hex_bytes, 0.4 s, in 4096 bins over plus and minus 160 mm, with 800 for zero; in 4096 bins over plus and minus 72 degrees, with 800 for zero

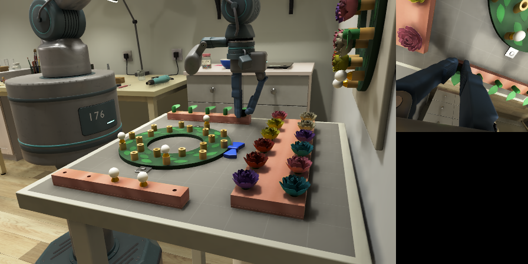R 102 192 741, 0 100 0, -95 0 30, 10. Camera 1024, -2 31 95, 100 5 0

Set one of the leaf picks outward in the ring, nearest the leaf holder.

80080377F7FB8007FFEB1
